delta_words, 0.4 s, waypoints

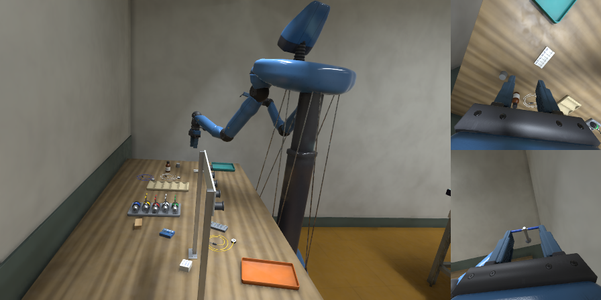R 170 72 2154, -96 -25 -9, -11 5 99, 53. L -193 477 1850, -3 100 -7, 54 -4 -84, 44. Base. Camera 664, 2 25 97, 100 -10 0

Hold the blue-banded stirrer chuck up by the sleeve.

R right 0 close 10 L left 72 up 3 near 94 tipnear 5 cw 19 tipright 2 B500500500
